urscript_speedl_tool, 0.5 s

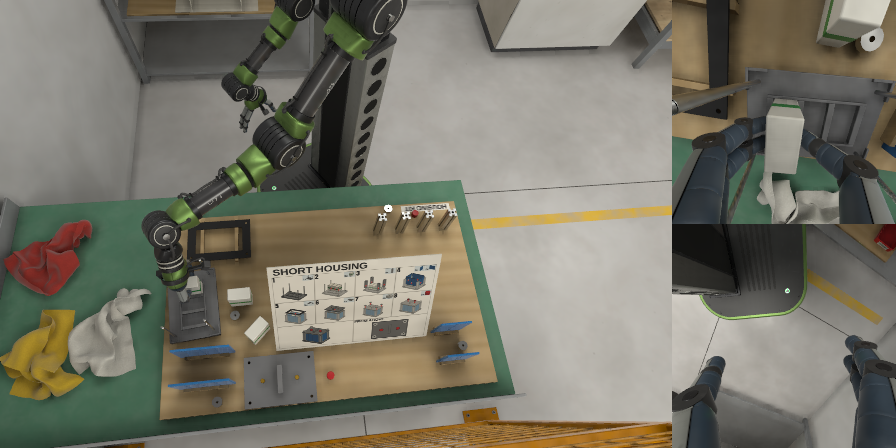R -215 1399 1082, 0 100 0, -76 0 -65, 126, tips 0 -75 146, 12 74 147, -12 74 147. L -327 1155 329, 0 100 2, 19 2 -98, 25, tips 0 21 144, 12 -22 146, -12 -22 146. Base. Camera 2075, 6 91 41, 100 -7 0

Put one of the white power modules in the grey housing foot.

speedl(in_tool([0.000, 0.000, 0.000, 0.00, 0.00, 0.00]), a=5) # right
rq_move(0) # right
set_thumb([0.000, 0.000, 0.000]) # right
set_index([0.000, 0.000, 0.000]) # right
set_middle([0.000, 0.000, 0.000]) # right
speedl(in_tool([0.000, 0.000, 0.001, 0.00, 0.00, 0.00]), a=5) # left
rq_move(185) # left
set_thumb([0.000, 0.063, 0.025]) # left
set_index([0.000, -0.062, 0.021]) # left
set_middle([0.000, -0.064, 0.024]) # left
set_base([0.000, 0.000, 0.000])
